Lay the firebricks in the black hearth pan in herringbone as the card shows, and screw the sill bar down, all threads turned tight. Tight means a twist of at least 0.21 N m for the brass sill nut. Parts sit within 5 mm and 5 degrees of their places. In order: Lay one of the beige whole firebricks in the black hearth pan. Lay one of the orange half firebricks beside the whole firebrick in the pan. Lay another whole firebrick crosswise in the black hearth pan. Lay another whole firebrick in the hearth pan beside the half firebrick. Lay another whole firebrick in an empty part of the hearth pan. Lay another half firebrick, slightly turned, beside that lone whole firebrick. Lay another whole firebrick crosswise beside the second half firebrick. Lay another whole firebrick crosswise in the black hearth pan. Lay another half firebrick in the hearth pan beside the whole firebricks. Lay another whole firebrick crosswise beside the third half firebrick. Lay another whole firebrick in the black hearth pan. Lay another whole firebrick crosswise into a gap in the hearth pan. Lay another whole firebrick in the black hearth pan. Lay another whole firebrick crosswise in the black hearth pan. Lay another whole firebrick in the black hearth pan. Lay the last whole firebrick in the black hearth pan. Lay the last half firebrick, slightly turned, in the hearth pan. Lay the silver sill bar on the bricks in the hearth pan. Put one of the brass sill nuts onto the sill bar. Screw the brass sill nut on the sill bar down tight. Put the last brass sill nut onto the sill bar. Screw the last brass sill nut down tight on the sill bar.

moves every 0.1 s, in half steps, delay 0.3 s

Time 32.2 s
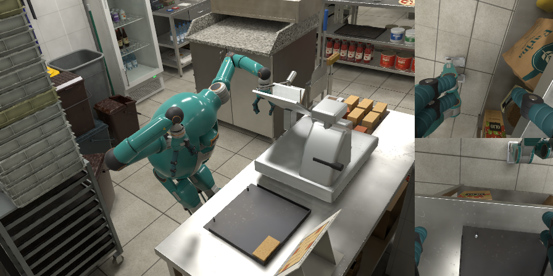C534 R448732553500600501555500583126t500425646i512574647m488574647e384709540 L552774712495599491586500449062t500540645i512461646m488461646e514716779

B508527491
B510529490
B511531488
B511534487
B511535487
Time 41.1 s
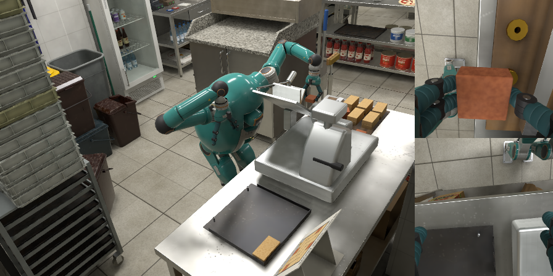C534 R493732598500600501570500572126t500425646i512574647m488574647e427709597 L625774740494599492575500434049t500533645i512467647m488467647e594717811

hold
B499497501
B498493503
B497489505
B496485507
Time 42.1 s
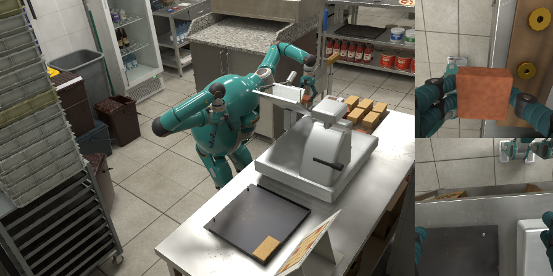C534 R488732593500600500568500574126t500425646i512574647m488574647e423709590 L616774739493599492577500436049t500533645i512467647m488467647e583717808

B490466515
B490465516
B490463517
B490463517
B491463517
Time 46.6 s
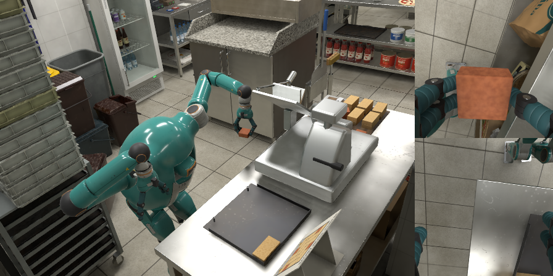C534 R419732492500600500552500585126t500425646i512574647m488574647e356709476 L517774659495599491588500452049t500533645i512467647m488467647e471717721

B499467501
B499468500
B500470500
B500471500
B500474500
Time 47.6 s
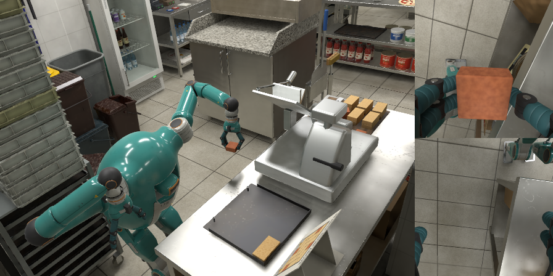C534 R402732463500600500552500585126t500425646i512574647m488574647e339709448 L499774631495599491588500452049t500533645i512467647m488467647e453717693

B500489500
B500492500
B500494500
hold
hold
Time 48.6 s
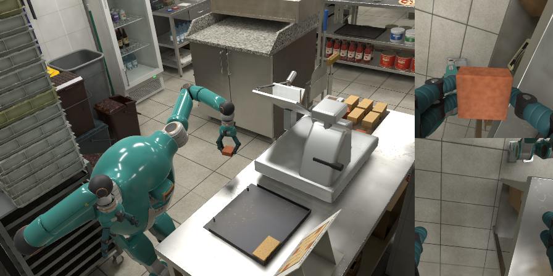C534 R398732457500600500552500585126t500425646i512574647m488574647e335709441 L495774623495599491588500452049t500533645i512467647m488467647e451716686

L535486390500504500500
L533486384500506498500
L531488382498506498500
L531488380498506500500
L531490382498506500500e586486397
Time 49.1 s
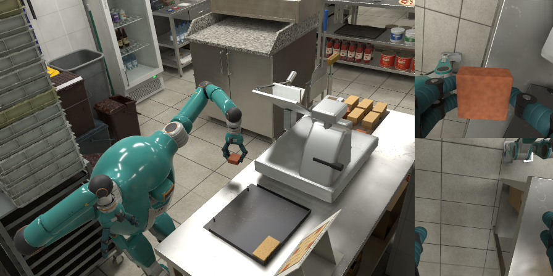C534 R398732457500600500552500585126t500425646i512574647m488574647e335709441 L503771597495600492586501449049t500533645i512467647m488467647e480710671

L531494382500506500500e575486392
L533498382500506498500e563488388
L533502382498506500500
L533502382498506500500
L535506384498508498500
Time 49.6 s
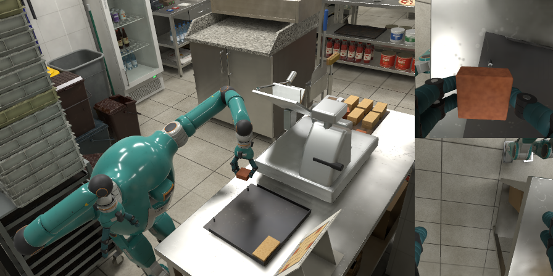C534 R398732457500600500552500585126t500425646i512574647m488574647e335709441 L512769564494600492583501444049t500533645i512467647m488467647e503707642

L535512384498508498500
L535516384498508500500
L537520386498508500500
L539526388500508498500
L536530394500508498500
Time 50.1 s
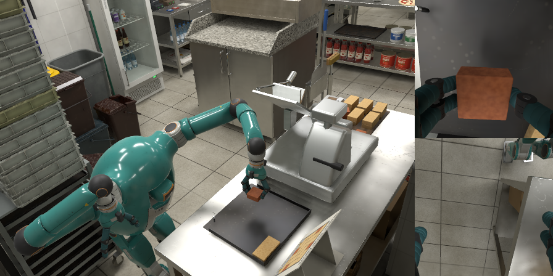C534 R398732457500600500552500585126t500425646i512574647m488574647e335709441 L522772531493599492579501438049t500533645i512467647m488467647e512710609

L534532404498508498500
L528528428498506498500
L521520453498504498500
L511510477
hold
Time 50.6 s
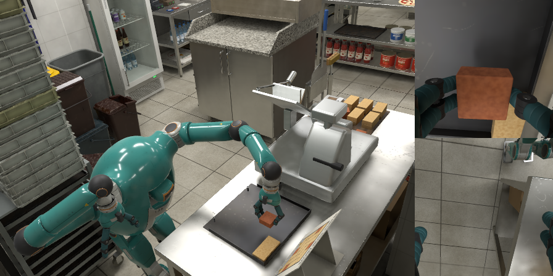C534 R398732457500600500552500585126t500425646i512574647m488574647e335709441 L531780504492599493574501433049t500533645i512467647m488467647e508719577

hold
hold
L508512504
L516528505
L512540505
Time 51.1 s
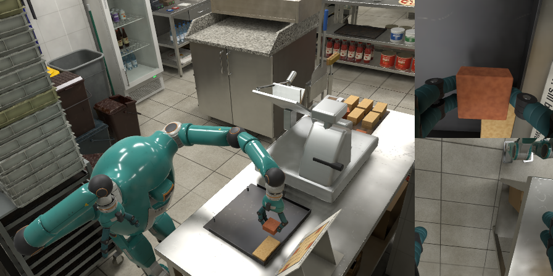C534 R398732457500600500552500585126t500425646i512574647m488574647e335709441 L532781501493599493573500432049t500533645i512467647m488467647e506721574

L504542500
L496532496500502500500
L492522494t500481495i500516496m500516496
L494510494t500494499i500505499m500505499
Lt500501500i500499500m500499500
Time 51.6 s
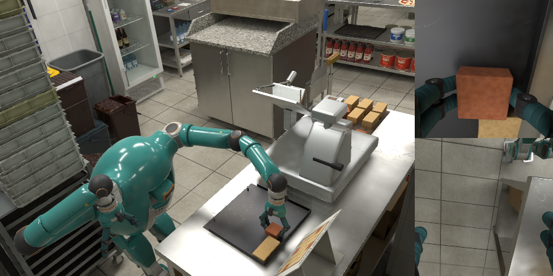C534 R398732457500600500552500585126t500425646i512574647m488574647e335709441 L534791501493599493573500432049t500533645i512467647m488467647e507726573

L500502500t500502500i500498500m500498500
Lt500503500i500497500m500497500
hold
Li500498500m500498500
Li500498500m500499500
L500500500498500498500
L500496502492498492500i500498500
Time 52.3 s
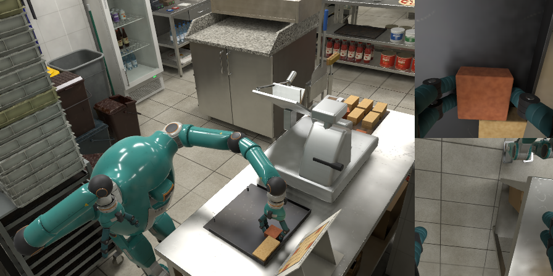C534 R398732457500600500552500585126t500425646i512574647m488574647e335709441 L533792500493599493573500432056t500537645i512464646m488463646e507727573

L500492504487496485500e517474547
L498488506481496479500
L498486504479498477500t500501500
L502490500483498483500i500501500
L508492492489498489500
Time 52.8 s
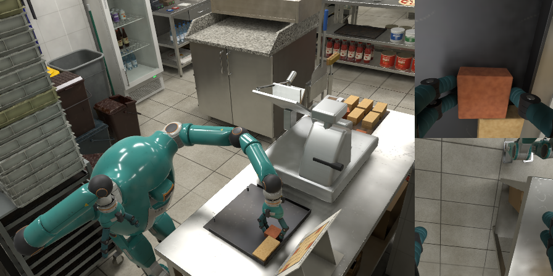C534 R398732457500600501552500585126t500425646i512574647m488574647e335709441 L533790501504599483573486434057t500537645i512462646m488463646e510722582

L515494485494500494500
L519498481498500498500
L519500483
L515500487
L506500492
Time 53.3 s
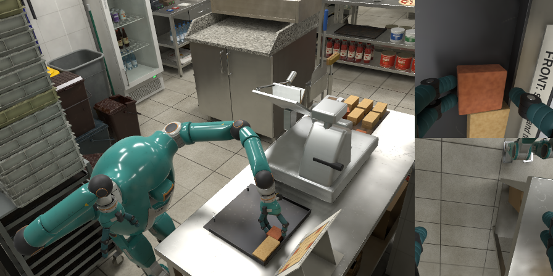C534 R398732457500600500552500585126t500425646i512574647m488574647e335709441 L536789498514596474572473436058t500538645i512462646m488463646e511720585

hold
Lm500502500
Li500502500
L500498500t500501500
L498482506
L493462516
L483452547502498502500i500501500m500501500
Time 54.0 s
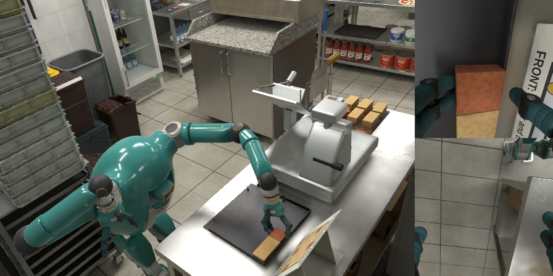C534 R398732457500600500552500585126t500425646i512574647m488574647e335709441 L538789497514596475572473436060t500538645i512461646m488461646e510721583

L475452581506496504500t500502500i500498500m500498500
L474454603508494504500
L471462612508492504500
L469468618508494504500e494464604
L467472620508494506500
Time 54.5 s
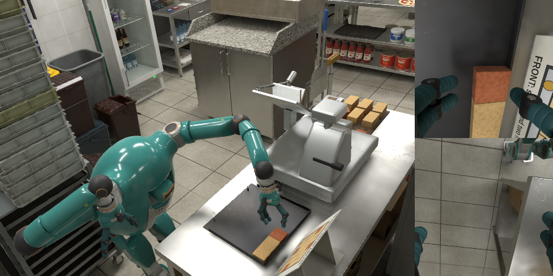C534 R398732457500600501552500585126t500425646i512574647m488574647e335709441 L534778509513596477574475437060t500539645i512462646m488462647e512712599

L467476620508494506500
L467482622510494507500
L467486622510494507500
L467490622508494506500
L467494622508494506500
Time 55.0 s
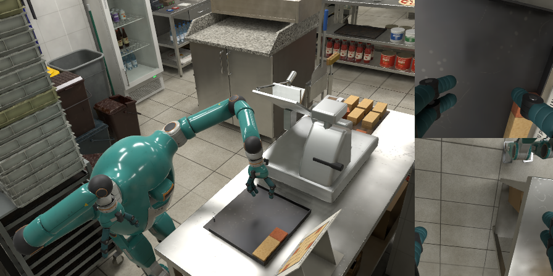C534 R398732457500600501552500585126t500425646i512574647m488574647e334709441 L525769542511598483578482441062t500540645i512461646m488461647e508706629

L466496624508494506500
L467500622508494506500
L465504622508494506500
L465510622508494504500
L467512622508494504500e409526587
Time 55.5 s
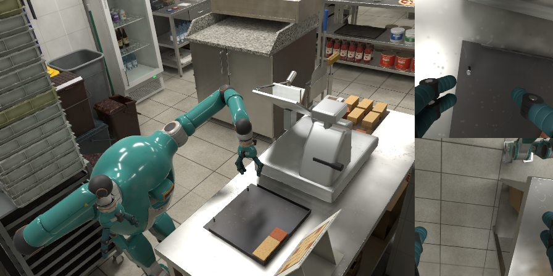C534 R398732457500600501552500585126t500425646i512574647m488574647e334709441 L516767576507599490583489445062t500540645i512461646m488461647e494707657

L467512622508496506500
L465514620506496506500
L467518616506494504500
L469518608506494504500e399528542
L475514583506496504500
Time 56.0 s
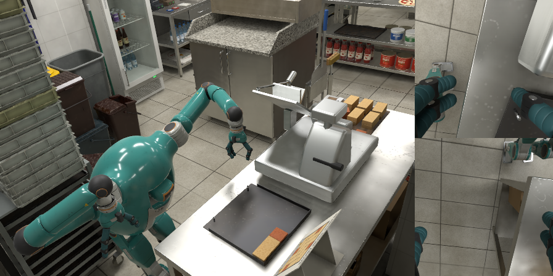C534 R398732457500600501552500585126t500425646i512574647m488574647e335709441 L506770610503600496586495448062t500540645i512461646m488461647e467714680

L483510555
L492506528
hold
hold
hold
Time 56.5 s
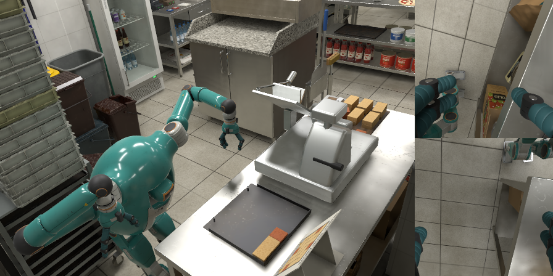C534 R398732457500600501552500585126t500425646i512574647m488574647e335709441 L499773632500600499587499452062t500540645i512461646m488461647e448719687

hold
hold
B500501500
B500503500
L500500502 B500506500
B501510500
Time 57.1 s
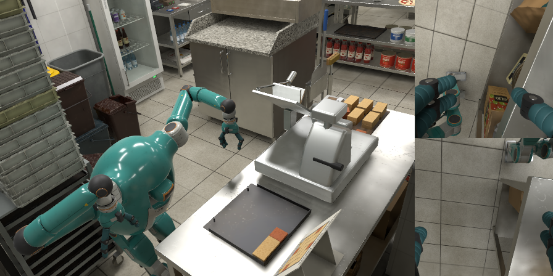C534 R398732457500600501552500585126t500425646i512574647m488574647e335709441 L500773633500600500587500452062t500540645i512461646m488461647e448719687

B501512500
B501514500
B501517500
B501519500
B501521500
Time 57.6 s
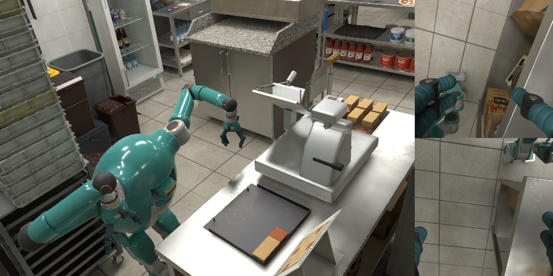C534 R401732461500600501552500585126t500425646i512574647m488574647e338709446 L503773637500600500587500451062t500540645i512461646m488461647e451719692

B501524500
B502526500
B502528501
B502530501
B502531500
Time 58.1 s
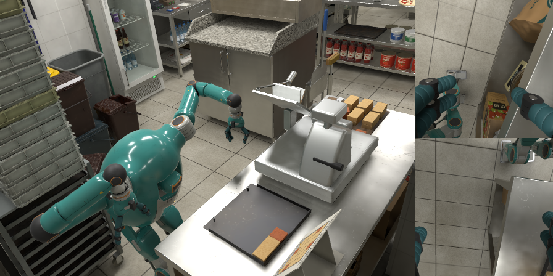C534 R408732471500600501552500585126t500425646i512574647m488574647e345709456 L509773647500600500587500452062t500540645i512461646m488461647e458719702

B502532500
B502534500
B502536500
B502537500
B502537500
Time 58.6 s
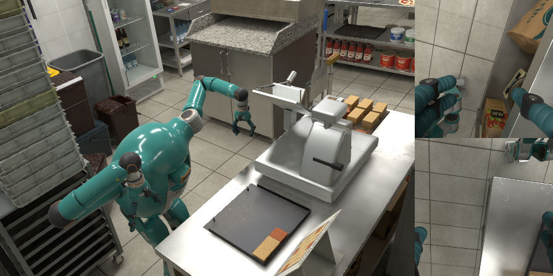C534 R418732486500600501552500586126t500425646i512574647m488574647e355709470 L519773662500600500588500452062t500540645i512461646m488461647e468719716

B502538500
B502539500
B502539501
B503539501
B503539500
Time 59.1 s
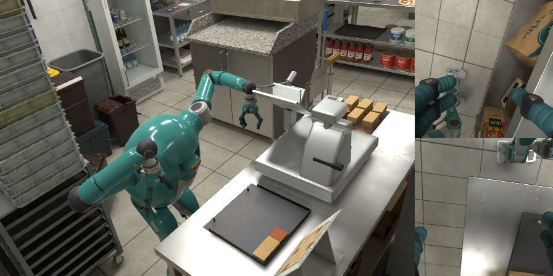C534 R430732503500600501552500586126t500425646i512574647m488574647e367709488 L531773679500600500588500452062t500540645i512461646m488461647e480719734

B502539500
B502539500
B502538500
B502537500
B502536500
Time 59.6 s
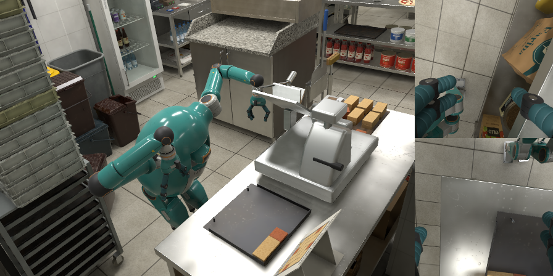C534 R443732521500600501552500586126t500425646i512574647m488574647e379709506 L543773698500600500588500452062t500540645i512461646m488461647e492719752

B502536500
B502535501
B502533501
B502531500
B502529500
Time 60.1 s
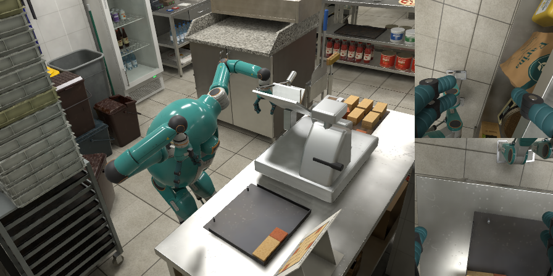C534 R454732538500600500552500586126t500425646i512574647m488574647e391709522 L555773715500600500588500452062t500540645i512461646m488461647e503719768

B502528500
B502526500
B501524500
B501521500
B501519500
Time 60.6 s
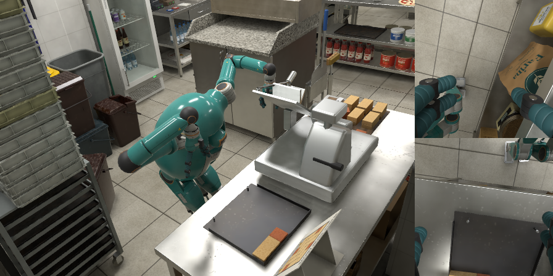C534 R463732551500600500552500586126t500425646i512574647m488574647e400709535 L564773728500600500588500452062t500540645i512461646m488461647e512719782

B501517500
B501514500
B501512500
B501509500
B500507500
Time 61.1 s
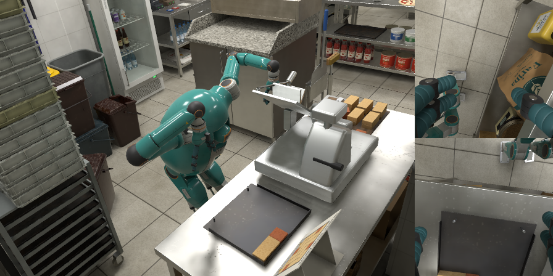C534 R469732560500600500552500586126t500425646i512574647m488574647e406709544 L570774736500600500588500452062t500540645i512461646m488461647e518719790

B500504500
hold
B500503498
B501508493
B502513488
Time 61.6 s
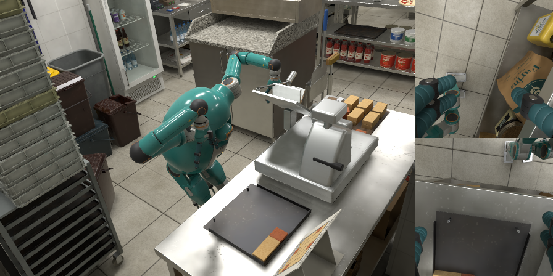C534 R471732563500600500552500586126t500425646i512574647m488574647e407709547 L571773739500600500588500452062t500540645i512461646m488461647e519719793

B503518484
B503522480
B503525476
B504529472
B505532470
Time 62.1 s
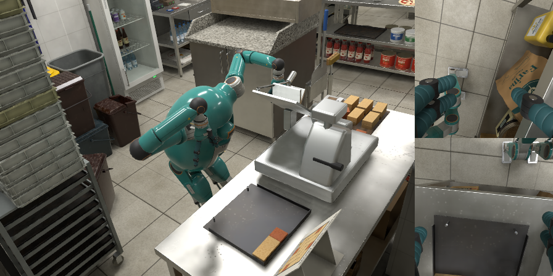C534 R470732568500600501556500583126t500425646i512574647m488574647e406709555 L579773739500600500585500448062t500540645i512461646m488461647e530719796

B505534468
B505535467
B506536466
B506536466
B505535467
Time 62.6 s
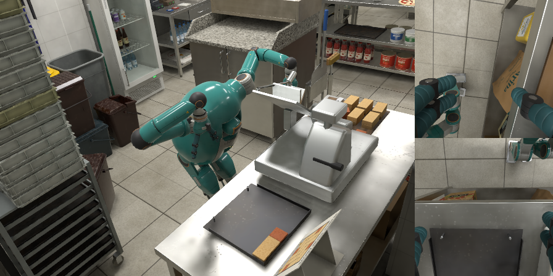C534 R469732581500600501565500576126t500425646i512574647m488574647e404709576 L598773738500600500578500438062t500540645i512461646m488461647e556719800

B505533468
B505532470
B504529472
B504526475
B503522479
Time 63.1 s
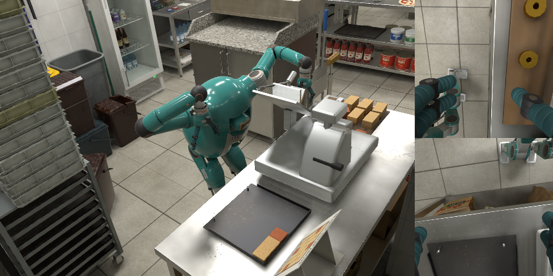C534 R470732595500600500574500567126t500425646i512574647m488574647e405709598 L618773735500600500570500429062t500540645i512461646m488461647e584719801

B502518483
B502513488
B501508492
hold
hold
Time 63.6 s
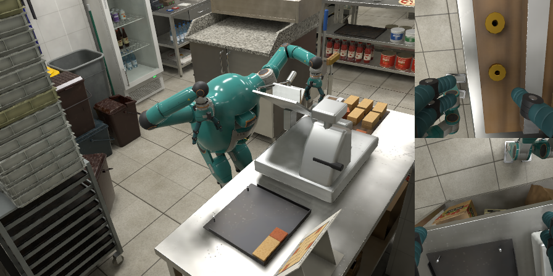C534 R472732603500600500579500561126t500425646i512574647m488574647e407709611 L629774732500600500564500424062t500540645i512461646m488461647e600719800

hold
hold
hold
hold
hold
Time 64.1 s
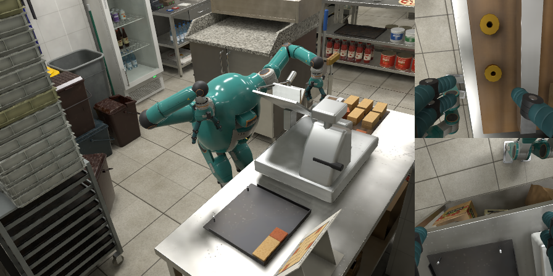C534 R471732604500600501579500561126t500425646i512574647m488574647e407709612 L630773731500600500564500423062t500540645i512461646m488461647e601719800

L518498497
L542498497
L572496494500498500500
L597494492500494500500
L611494489500494500500e553488455
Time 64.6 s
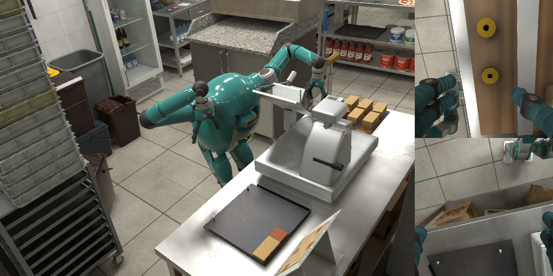C534 R471732604500600501579500561126t500425646i512574647m488574647e407709612 L634773731500600500564500423062t500540645i512461646m488461647e603718799

L615494489500494500500e555490449
L617492489500494498500e556488443
L619492489500494498500
L619492489500494498500
L617494489500492498500
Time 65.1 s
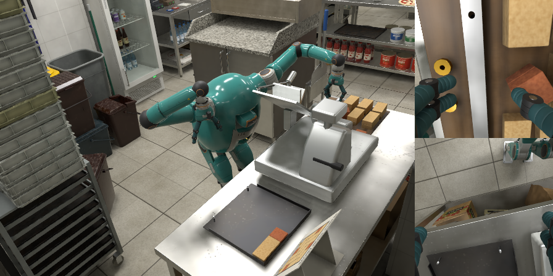C534 R472732604500600500579500561126t500425646i512574647m488574647e407709612 L664771728499600500568501427062t500540645i512461646m488461647e617714786

L613494489500492498500
L605494490500494498500
L581494491
L553496493500498496500
L526498498
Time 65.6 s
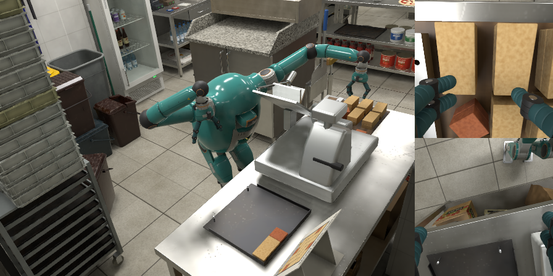C534 R472732604500600501579500561126t500425646i512574647m488574647e407709612 L695770725499600500573501431062t500540645i512461646m488461647e632712764

hold
hold
hold
L500516498500498500500
L498534496
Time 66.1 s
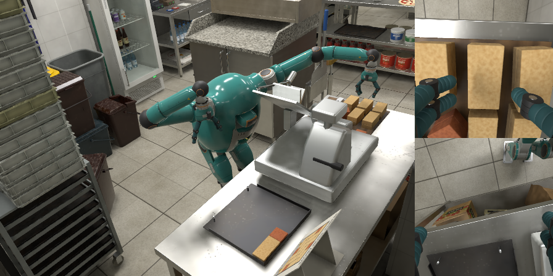C534 R472732604500600501579500561126t500425646i512574647m488574647e407709612 L703769724500600500573500432062t500540645i512461646m488461647e635712756

L496550494500498500500
L496556494500498500500
L498550496
L500538498
L500522500
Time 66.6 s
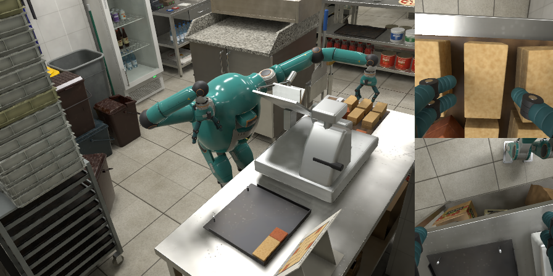C534 R472732604500600501579500561126t500425646i512574647m488574647e407709612 L702779723500600500574500433062t500540645i512461646m488461647e635714757

L500510498t500496500i500504500m500504500
L500504500i500503500m500503500
L500502500t500489499i500509499m500509499
Lt500495500i500505500m500505500
Lt500499500i500505500m500505500
